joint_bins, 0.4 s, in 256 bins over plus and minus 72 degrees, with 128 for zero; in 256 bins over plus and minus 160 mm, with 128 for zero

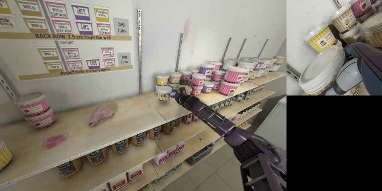R joints 63 56 -53 84 47 -24 109, 687 -277 1396, 65 73 -21, 74 -67 -1, 81, tips 12 -9 103, 17 87 105, 3 82 106, -11 81 102, -23 80 90. Torso joints 939. Base. Head -11 28. Camera 142 -21 1688, 87 -17 -47, -19 -98 0

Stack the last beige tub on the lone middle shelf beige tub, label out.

133 128 136 127 117 112 137 207 128 127 128 128 128 128 128 128 128 128 128 128 128 128 128 128 128 128 128 128 128
